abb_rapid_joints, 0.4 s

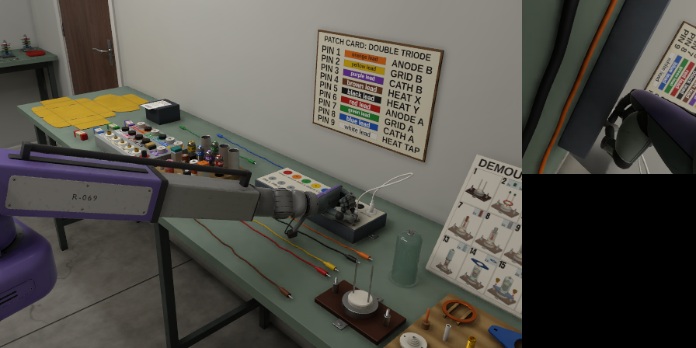R joints 18 70 226 -125 -17 49, 848 -350 58, 33 -91 -25, 94 33 4, 0, tips 16 39 104, 19 57 102, 7 33 70, -8 29 64, -17 31 57. Torso joints 714. Base. Camera -178 -829 708, 70 56 -43, 63 -78 1
MoveAbsJ [18.4,69.6,226.1,-124.5,-16.7,49.1], vmax, fine, tool0;
g_MoveTo 0.0;
Set_thumb [15.8,39.2,103.9];
Set_index [19.2,57.4,102.5];
Set_middle [6.6,32.7,69.9];
Set_ring [-7.9,28.9,64.3];
Set_little [-17.3,31.5,56.6];
Set_torso [714.4];
Set_base [0.0,0.0,0.0];

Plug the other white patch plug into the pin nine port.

MoveAbsJ [18.4,69.4,226.2,-125.0,-16.7,49.5], vmax, fine, tool0;
Set_thumb [16.3,42.4,102.0];
Set_index [19.7,55.0,101.1];
Set_middle [6.6,32.7,70.3];
Set_ring [-7.9,28.4,63.7];
Set_little [-16.8,31.7,57.1];
Set_base [0.0,-0.1,0.0];
